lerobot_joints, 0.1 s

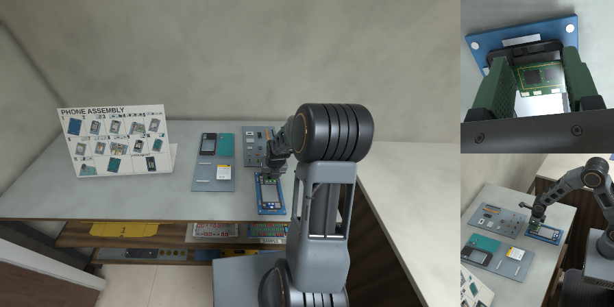R joints 8 28 118 -6 24 4, 484 -66 45, 17 -7 -98, -12 -99 5, 47. Torso joints 513. Base. Head -6 47. Camera 19 158 691, 68 -7 -73, -11 -99 0
{"j1.pos": 7.8, "j2.pos": 27.5, "j3.pos": 118.4, "j4.pos": -6.3, "j5.pos": 23.8, "j6.pos": 4.1, "grip.pos": 50, "t1.pos": 513.2, "forward.pos": 0.0, "left.pos": 0.0, "turn_left.pos": 0.0, "pan.pos": -6.1, "tilt.pos": 46.9}

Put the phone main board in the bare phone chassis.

{"j1.pos": 7.7, "j2.pos": 28.3, "j3.pos": 118.3, "j4.pos": -6.5, "j5.pos": 23.3, "j6.pos": 4.4, "grip.pos": 47, "t1.pos": 513.3, "forward.pos": 0.0, "left.pos": 0.0, "turn_left.pos": 0.0, "pan.pos": -6.1, "tilt.pos": 46.9}
